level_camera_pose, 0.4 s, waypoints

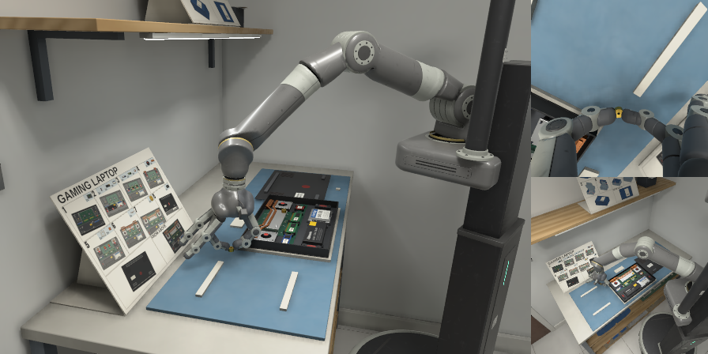R -82 554 1036, -5 100 -2, -96 -5 -29, 7, tips 0 -17 158, 30 119 162, 0 13 161, -30 126 155. Base. Camera 593, 1 32 95, 100 -2 0
R479638509495600498404495471007t500500500i500500500m500500500r500500500 B500500500

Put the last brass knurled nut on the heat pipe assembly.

R483631514496600497422495438000t500510494i500504496m500484491r500499501
